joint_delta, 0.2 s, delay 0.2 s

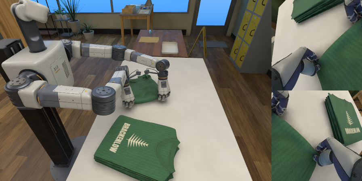R joints 85 6 -99 92 -104 97 -30, 472 53 23, -15 29 -94, 43 -84 -33, 3, tips 17 41 122, 21 59 126, 4 59 125, -13 55 122, -27 56 109. L joints 79 15 -82 45 -87 75 126, 675 120 20, -5 32 -94, -15 93 33, 3, tips 17 -41 122, 21 -59 125, 4 -59 124, -12 -56 122, -28 -57 109. Torso joints 645. Base. Camera 577 -725 711, -6 80 -60, 100 5 -3

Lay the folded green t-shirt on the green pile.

R531496528505532529498497t501519492i499485494m500495498r500498499l500499500 L530513507520508531513497t501483493i498513496m500504498r500501500l500500500 B500500500
